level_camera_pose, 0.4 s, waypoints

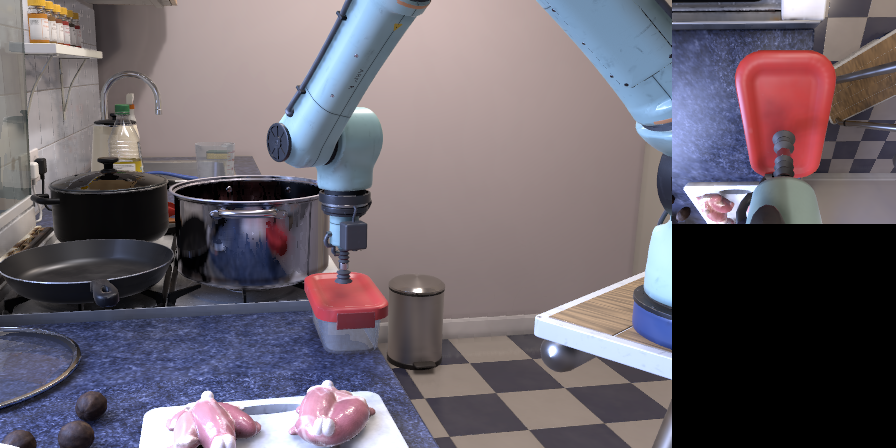R 13 284 926, 0 100 0, 92 0 40, 40. Camera 363, 0 21 98, 100 -1 0
R503571481500600500592500540040

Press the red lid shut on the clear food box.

R509555480499600500592500540040
